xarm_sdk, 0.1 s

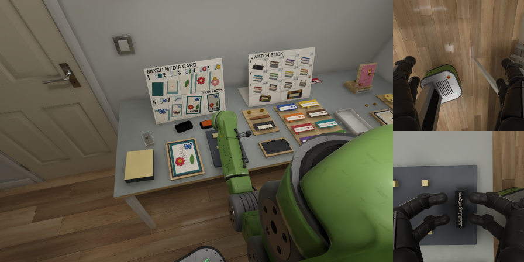R 432 -404 848, -8 -30 -95, -96 29 -1, 28, tips 18 -22 131, 18 22 130, -18 21 131, -18 -21 131. L 363 510 986, 8 3 -100, 93 -37 6, 126, tips 18 74 147, 18 -74 147, -18 -74 147, -18 74 147. Base. Head -27 51. Camera 100 -34 1586, 56 -29 -78, -45 -89 0
right.set_servo_cartesian([432.5, -404.0, 848.3, -179.7, -18.0, -107.1])
right.set_gripper_position(186)
right.move_thumb(18.3, -22.1, 130.9)
right.move_index(18.4, 21.5, 130.5)
right.move_middle(-18.4, 21.4, 130.7)
right.move_ring(-18.4, -21.4, 130.6)
left.set_servo_cartesian([363.1, 510.4, 985.9, 176.5, -3.5, 68.3])
left.set_gripper_position(850)
left.move_thumb(18.4, 74.0, 146.6)
left.move_index(18.4, -74.1, 146.5)
left.move_middle(-18.4, -74.1, 146.5)
left.move_ring(-18.4, 74.1, 146.5)
base.move(0.0, 0.0, 0.0)
head.move(-27.0, 51.0)

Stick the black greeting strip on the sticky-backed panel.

right.set_servo_cartesian([429.1, -409.0, 842.2, -179.7, -18.2, -107.1])
right.set_gripper_position(184)
right.move_thumb(18.3, -22.3, 130.2)
right.move_index(18.4, 21.5, 130.8)
right.move_middle(-18.4, 21.7, 130.9)
right.move_ring(-18.4, -21.7, 130.7)
left.set_servo_cartesian([363.5, 510.4, 985.7, 176.5, -3.5, 68.3])
base.move(0.1, 0.0, 0.0)
